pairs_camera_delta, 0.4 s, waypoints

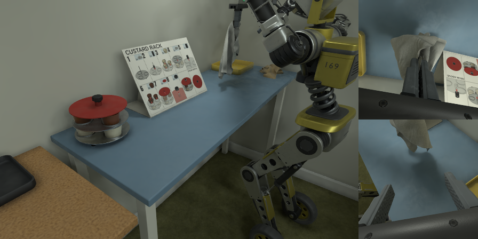R 481 -491 1334, -68 74 -1, -46 -41 79, 79. L 289 -476 1195, 1 89 46, -64 35 -68, 2. Base. Camera 463, 0 -89 -46

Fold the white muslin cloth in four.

R: position x=+0 y=+0 z=+0 rotation rx=-0.1 ry=+0.1 rz=+0.0 | L: position x=-9 y=-11 z=+43 rotation rx=+0.1 ry=+0.0 rz=+0.1 grip=+1 | base forward=+0 left=+0 turn_left=+0.0
